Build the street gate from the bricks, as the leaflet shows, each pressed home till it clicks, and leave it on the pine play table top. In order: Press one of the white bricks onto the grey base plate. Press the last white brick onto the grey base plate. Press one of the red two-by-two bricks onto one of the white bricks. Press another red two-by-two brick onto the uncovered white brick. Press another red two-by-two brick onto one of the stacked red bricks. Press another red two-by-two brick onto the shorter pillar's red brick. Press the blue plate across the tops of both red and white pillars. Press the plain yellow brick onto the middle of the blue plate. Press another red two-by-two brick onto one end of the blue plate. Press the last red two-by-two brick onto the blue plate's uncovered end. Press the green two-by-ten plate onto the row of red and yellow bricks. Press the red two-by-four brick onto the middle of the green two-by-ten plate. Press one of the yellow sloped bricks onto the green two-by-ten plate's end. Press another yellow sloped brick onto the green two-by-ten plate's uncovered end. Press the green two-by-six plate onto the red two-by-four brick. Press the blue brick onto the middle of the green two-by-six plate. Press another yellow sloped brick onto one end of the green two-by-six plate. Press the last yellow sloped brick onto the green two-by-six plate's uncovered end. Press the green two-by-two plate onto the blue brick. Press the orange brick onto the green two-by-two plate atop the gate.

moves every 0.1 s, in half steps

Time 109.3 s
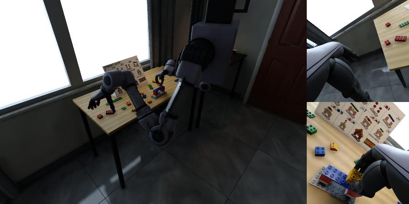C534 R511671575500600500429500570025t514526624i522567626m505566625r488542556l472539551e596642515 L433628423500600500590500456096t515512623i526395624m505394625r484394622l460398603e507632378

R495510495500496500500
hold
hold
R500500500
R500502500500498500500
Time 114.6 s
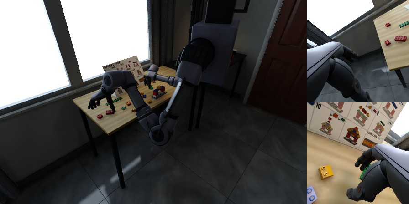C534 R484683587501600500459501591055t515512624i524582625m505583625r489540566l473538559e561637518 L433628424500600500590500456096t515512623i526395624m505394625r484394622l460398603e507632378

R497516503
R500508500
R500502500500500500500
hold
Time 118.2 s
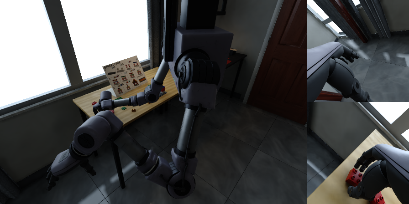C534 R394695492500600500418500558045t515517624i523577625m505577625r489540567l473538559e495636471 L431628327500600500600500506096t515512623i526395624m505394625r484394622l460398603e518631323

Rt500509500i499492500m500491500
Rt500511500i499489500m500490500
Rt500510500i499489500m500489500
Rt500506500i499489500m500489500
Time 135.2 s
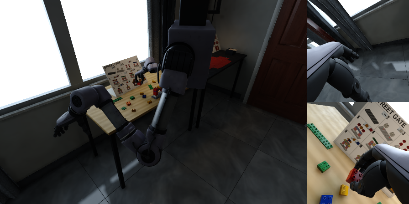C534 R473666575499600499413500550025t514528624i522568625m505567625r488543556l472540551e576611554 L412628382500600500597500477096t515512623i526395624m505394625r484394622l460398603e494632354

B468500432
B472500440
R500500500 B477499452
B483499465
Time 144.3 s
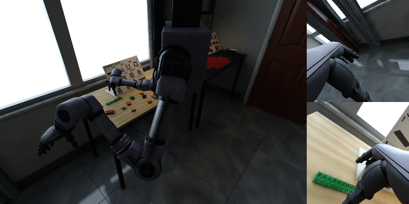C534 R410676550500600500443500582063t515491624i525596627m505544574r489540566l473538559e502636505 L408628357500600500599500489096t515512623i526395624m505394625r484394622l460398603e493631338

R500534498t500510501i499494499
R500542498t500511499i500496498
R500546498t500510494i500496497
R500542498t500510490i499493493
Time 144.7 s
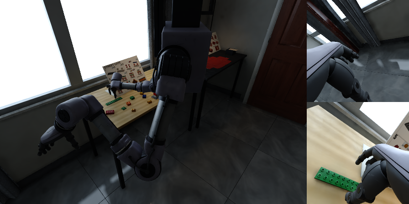C534 R410685549500600500443500582045t515506622i524589625m505544574r489540566l473538559e502637504 L408628357500600500599500489096t515512623i526395624m505394625r484394622l460398603e493631338

R500538498t500510487i499491489
R500530498t500510488i499490486
R500524498t500504493i500496493
R500516500t500503497i500496495
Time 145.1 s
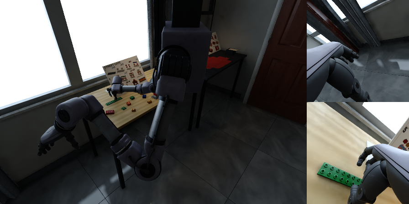C534 R410691549500600500443500582030t515516609i524578611m505544574r489540566l473538559e502637503 L408628357500600500599500489096t515512623i526395624m505394625r484394622l460398603e493631338

R498508500t500502500i500497500
Rt501511499i499489497m500500498r500500498l500500498
Rt500501500i500499499m500499500r500500501l500500501
Rr500500501l500500501
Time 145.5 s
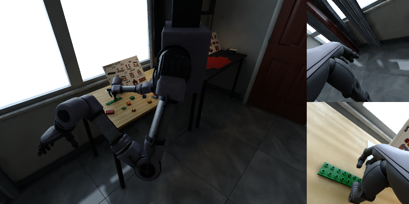C534 R410692549500600500442500582022t516521608i523572609m505543574r489540566l473538559e501637502 L408628357500600500599500489096t515512623i526395624m505394625r484394622l460398603e493631338

Rm500500501r500500501
R500502500
R500514500
R500524500
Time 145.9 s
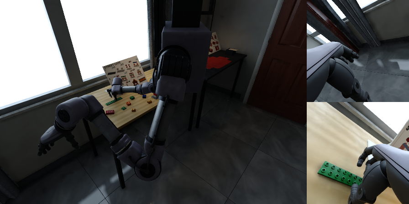C534 R410694549500600500442500582027t515518609i524575609m505544574r489540566l473538560e501637502 L408628357500600500599500489096t515512623i526395624m505394625r484394622l460398603e493631338

R502534500
R502536500
R500530498
R500518498t500504500i500498500
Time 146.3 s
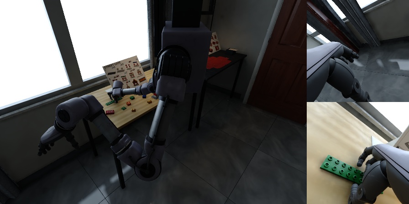C534 R410700549500600500443500582027t515518609i524575609m505544574r489540566l473538560e500636502 L408628357500600500599500489096t515512623i526395624m505394625r484394622l460398603e493631338

R500510500t500507500i499495500
hold
Rt500504500i499495500
Ri499495500
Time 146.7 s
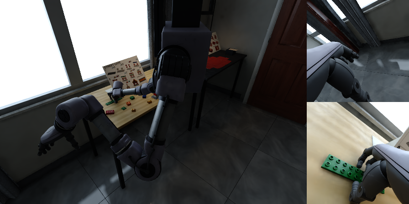C534 R410701549500600500442500582018t515524608i523570609m505544574r489540566l473538560e500636502 L408628357500600500599500489096t515512623i526395624m505394625r484394622l460398603e493631338

hold
Rt500501500i499496500
Rt501502499i500496499
Rt501512496i499488494m500500497r500500498l500500498
Rt503522491i499480488r500500497
Rt503524490i498478487m500500497r500500497l500500497
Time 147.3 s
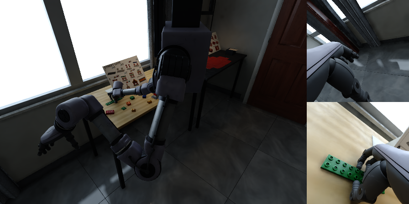C534 R410701549500600500442500582015t515525607i523566609m505544572r489540564l473538558e500636502 L408628357500600500599500489096t515512623i526395624m505394625r484394622l460398603e493631338

R502494500t503526489i498476486m500500497r500500497
R502486500m500500497r500500497l500500498
R502478501t504526487m500500497r500500497l500500498
R509472502t505527487m500500497r500500497l500500498
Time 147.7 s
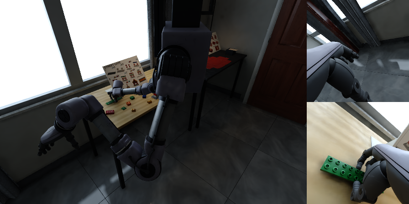C534 R410698549500600500442500582014t514525609i523565609m505544568r489540561l473538556e501637502 L408628357500600500599500489096t515512623i526395624m505394625r484394622l460398603e493631338

R532460502500496500500
R557450504500492498500m500500497r500501497l500501498
R582442506500488498500
R595438507498486500500m500500497l500501498
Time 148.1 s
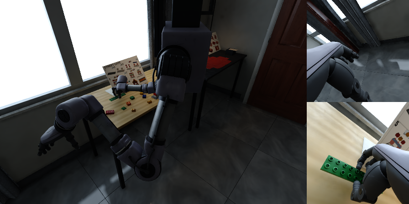C534 R421688550500600501438500579014t514526609i523565610m505544565r488541557l473539553e515639506 L408628357500600500599500489096t515512623i526395624m505394625r484394622l460398603e493631338

R605440509498486500500m500501498r500501499l500501498
R607446508500486498500
R599452508500486498500
R588460507498488499500t506527486r500501499l500501499
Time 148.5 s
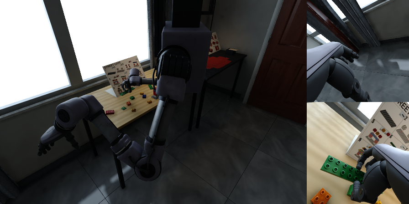C534 R444676552500600501430499572014t513525609i523565610m505545563r488542556l472540552e542634521 L408628357500600500599500489096t515512623i526395624m505394625r484394622l460398603e493631338

R574472506498490500500
R559482504498490500500
R539494500
R521502501
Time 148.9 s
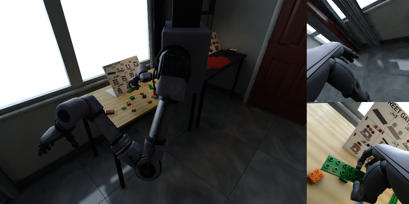C534 R456672553500600500426500567014t514526609i523565610m505545563r488543556l472540551e557620535 L408628357500600500599500489096t515512623i526395624m505394625r484394622l460398603e493631338

R508506500500498498500
hold
hold
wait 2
B499499499
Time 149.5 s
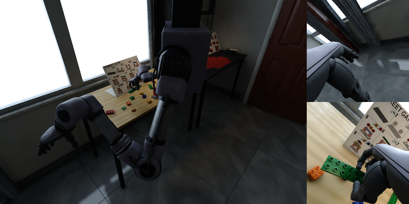C534 R458672553500600500425500567014t514526609i523565610m505545563r488543556l472540551e558619536 L408628357500600500599500489096t515512623i526395624m505394625r484394622l460398603e493631338

B492496493
B479489482
R507500502 B465482471
B456477464
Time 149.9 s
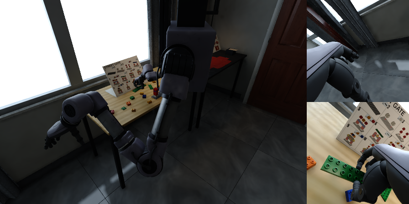C534 R472672559500600500429500570014t514526609i523565610m505545563r488543556l472540551e572619538 L413628366500600500599500484096t515512623i526395624m505394625r484394622l460398603e497631344

B453476461
B454477462
B463482469
Rt507527485 B475487479
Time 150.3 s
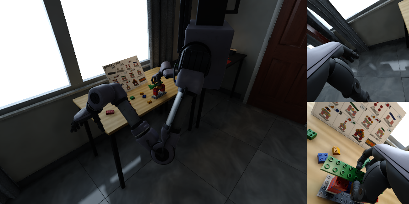C534 R508672572501600500437501577014t514526609i523565610m505545563r488543556l472540551e604618540 L428628387500600500596500474096t515512623i526395624m505394625r484394622l460398603e508632355

B490494491
hold
hold
hold
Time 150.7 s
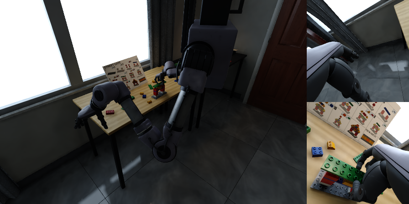C534 R511672574500600500438500578014t514526609i523566610m505545563r488543556l472540551e608619540 L429628389500600500596500472096t515512623i526395624m505394625r484394622l460398603e510631357

hold
hold
hold
hold
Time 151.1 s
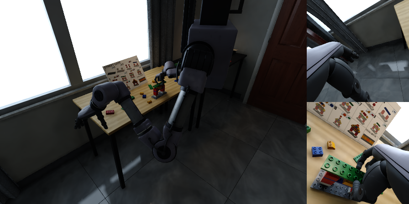C534 R512672574500600500438500578014t514526609i523566610m505545563r488543556l472540551e608619540 L429628389500600500596500472096t515512623i526395624m505394625r484394622l460398603e510631357

hold
R496502501499500496500
R494504501498500492500
R492508502496498491500
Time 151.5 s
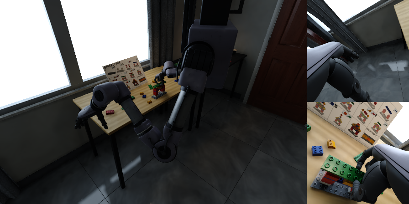C534 R511673574503600499438503578014t514526609i523566610m505545563r488543556l472540551e606620540 L429628389500600500596500472096t515512623i526395624m505394625r484394622l460398603e510631357

R494512501496498493500
R498512500499500496500
R500510498
R500508500
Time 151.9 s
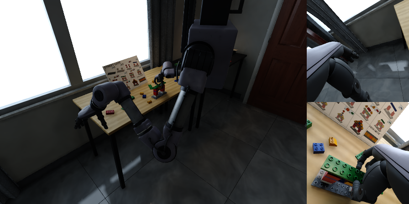C534 R511675574507600498438506578014t514526609i523566610m505545563r488543556l472540551e604623538 L429628389500600500596500472096t515512623i526395624m505394625r484394622l460398603e510631357

R498506500
R500504500
R500504500
R500506500
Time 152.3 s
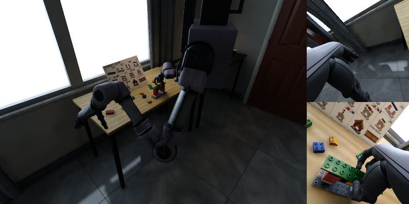C534 R511676574507600498438506578014t514526609i523566610m505545563r488543556l472540551e603624537 L429628389500600500596500472096t515512623i526395624m505394625r484394622l460398603e510631357

R500506500
R502508500
R504510499
hold
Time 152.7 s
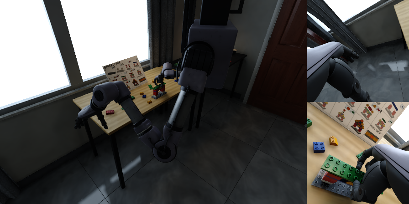C534 R511677574506600498438505578014t514526609i523566610m505545563r488543556l472540551e603624536 L429628389500600500596500472096t515512623i526395624m505394625r484394622l460398603e510631357

hold
R502504500
R502500500t505521490i498481490
Rt502508497i500493497
R500500500t500499500i500501500
hold
Rt500498500
Ri500501500
Rt500496500i500503500
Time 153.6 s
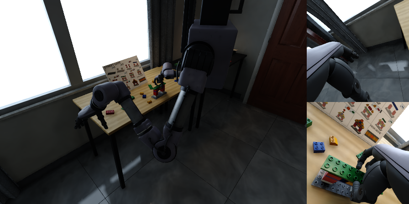C534 R511677574507600498438506578017t514524609i523567610m505545563r488543556l472540551e603624536 L429628389500600500596500472096t515512623i526395624m505394625r484394622l460398603e510631357

Rt501493500i501507500m500499503r500499503l500499502
Ri501507500m500499507r500498506l501498505
Rt501497500m500498507r500498508l501497506
Rm500500506l500498505
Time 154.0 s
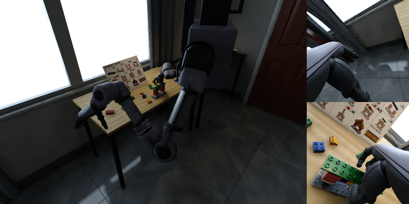C534 R511677574507600498438506578026t515517609i523574610m505543569r489541561l473538555e603624536 L429628389500600500596500472096t515512623i526395624m505394625r484394622l460398603e510631357

Rt500501499m500500505r500500504l500499504
R500498500r500500503
R502488501502500501500
R502478501505500505500
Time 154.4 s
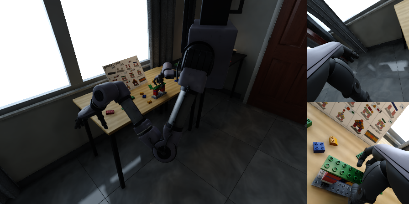C534 R511676574506600498438505578026t515518608i523575610m505543574r489540566l473537559e604624537 L429628389500600500596500472096t515512623i526395624m505394625r484394622l460398603e510631357

R504474501511500512500
R508476500517500516500
R508480498517498520500
R506484499517498518500
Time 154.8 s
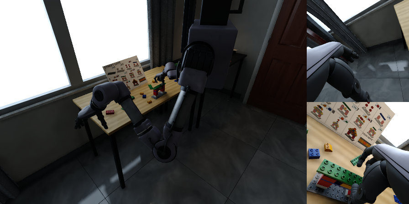C534 R512671574495600509438490578026t515518608i523575610m505543574r489540566l473537559e611619537 L429628389500600500596500472096t515512623i526395624m505394625r484394622l460398603e510631357

R504488501514500515500
R504494499509500510500
R502498500505500505500
hold
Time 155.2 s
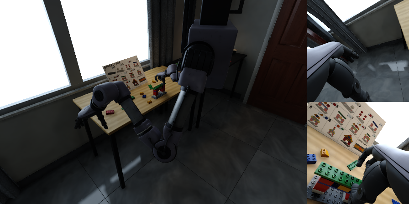C534 R512669575487598516439479576026t515518608i523575610m505543574r489540566l473537559e614618535 L429628389500600500596500472096t515512623i526395624m505394625r484394622l460398603e510631357

hold
hold
hold
Rt513507504i501507502m500500506r500500501
Rt537527502i502528508m500510531r500500518l500500507
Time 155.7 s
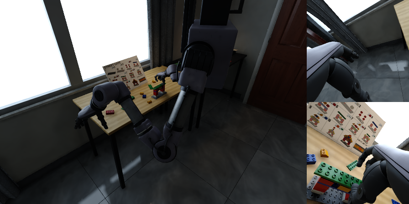C534 R512669575487598516439479576025t518519609i524576610m505543575r489540566l473537559e614618535 L429628389500600500596500472096t515512623i526395624m505394625r484394622l460398603e510631357

Rt549549490i505553498m500553551r499523546l499509530
Rt537563473i506558484m500597530r494574548l491545544
Rt505563463i504538482m500599496r491601514l484580522
Rr492581486l485571500
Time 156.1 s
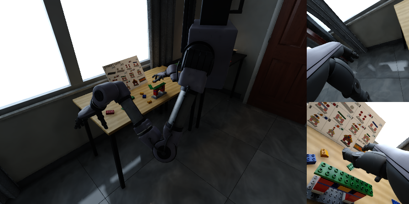C534 R512669575487598516439479576036t571583587i530638602m505631620r484605621l465578605e614618535 L429628389500600500596500472096t515512623i526395624m505394625r484394622l460398603e510631357

Rt488519488i500502498m500513491r497529486
Rt495501502i499489510m500492506r500504497l498510492
Rt497485510i496462525m500456520r502479513l500498502
Rt489471513i493431527m500414501r507430510l508462514
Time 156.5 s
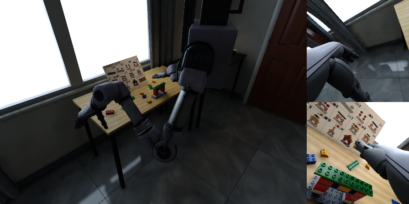C534 R512669575487598516439479576018t558599579i528628611m505635617r481634607l457616591e614618535 L429628389500600500596500472096t515512623i526395624m505394625r484394622l460398603e510631357

Rt477459508i492419514m500409465r508407476l515428496
Rt469457498i495445502m500440454r506427451l514429471
Rt474468494i498475497r502470453l508459459
Rt485482496r500496478
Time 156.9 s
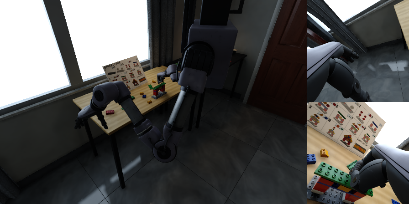C534 R512669575487598516439479576000t530551586i521551626m505544581r489540573l473538572e614618535 L429628389500600500596500472096t515512623i526395624m505394625r484394622l460398603e510631357

Rt493496496i500498499m500499494r500500493
R500502500t497498497i500495498m500500495l500500495
R500510500t499499498l500500496
R500518500
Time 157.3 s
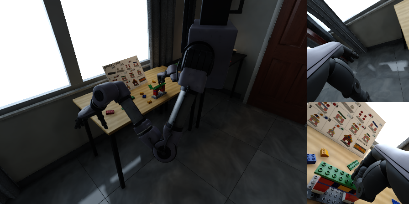C534 R512670575487598516439479576000t522544581i520546624m505543575r489540566l473537561e614619534 L429628389500600500596500472096t515512623i526395624m505394625r484394622l460398603e510631357

R502518500t499501499m500500499
R502514500i500502501
R504514499
R508518498498500500500
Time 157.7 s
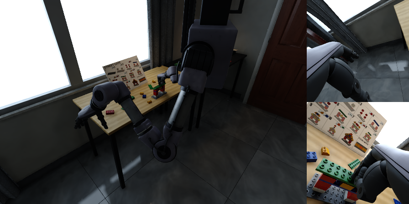C534 R512672575487598517439479576000t521544581i520545624m505543574r489540566l473537560e614620532 L429628389500600500596500472096t515512623i526395624m505394625r484394622l460398603e510631357

R512524497i500503501
R514530497
R516536496i500503501
R516538496i500503501
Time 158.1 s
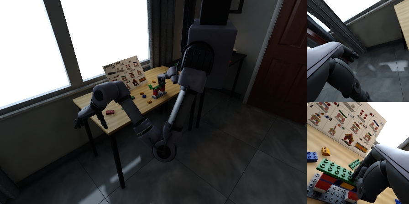C534 R512673575485597517439477576000t521544581i520546624m505543574r489540566l473537560e615620532 L429628390500600500596500472096t515512623i526395624m505394625r484394622l460398603e510631357

R517540496i500504501
R516536496
Ri500503501
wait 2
R510526498
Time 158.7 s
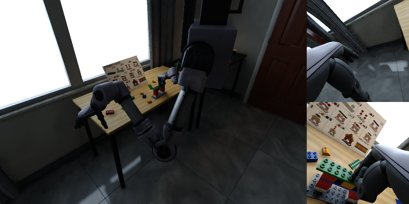C534 R513673575484597517439477576000t521544580i520546624m505543574r489540566l473537560e615620531 L429628390500600500596500472096t515512623i526395624m505394625r484394622l460398603e510632357

R506518499
R502510500i500503501
R500502500i500504501
R498496500i500505502
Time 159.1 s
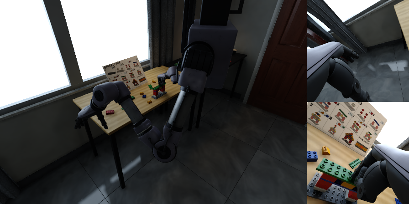C534 R513673575486598516439479576000t521544580i520546624m505543574r489540566l473537560e614620532 L429628389500600500596500472096t515512623i526395624m505394625r484394622l460398603e510632357

R496490501i500506502
R494478500500502500500
R487470499498508500500i500503501
R464478497494524500500i500498499
